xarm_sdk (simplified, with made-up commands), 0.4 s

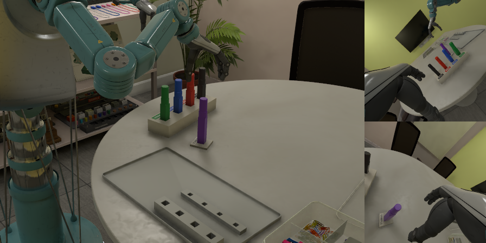R 400 -433 262, 0 0 -100, 93 -37 0, 85, tips 15 -3 124, 21 97 126, 4 96 125. L 591 103 234, 4 -26 -97, -16 95 -26, 96, tips 15 12 123, 21 -106 124, 4 -106 125. Base. Camera -444 -1375 747, 56 69 -45, 78 -62 2
right.set_servo_cartesian([400.1, -433.5, 261.6, 179.8, -0.1, 68.5])
right.set_gripper_position(748)
right.move_thumb(15.4, -3.0, 124.1)
right.move_index(20.8, 96.8, 125.5)
right.move_middle(4.2, 96.3, 125.4)
left.set_servo_cartesian([591.5, 102.8, 234.1, -164.8, -0.2, -170.2])
left.set_gripper_position(850)
left.move_thumb(15.2, 12.0, 123.1)
left.move_index(21.2, -105.7, 124.2)
left.move_middle(4.1, -106.2, 125.3)
base.move(0.0, 0.0, 0.0)

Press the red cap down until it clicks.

right.set_servo_cartesian([389.0, -448.2, 264.7, 179.9, 0.1, 68.2])
right.set_gripper_position(750)
right.move_thumb(15.5, -3.5, 124.2)
right.move_index(20.8, 96.6, 125.2)
right.move_middle(4.3, 95.8, 125.5)
left.set_servo_cartesian([591.7, 102.8, 233.9, -164.9, -0.2, -170.2])
base.move(0.2, 0.1, 0.0)
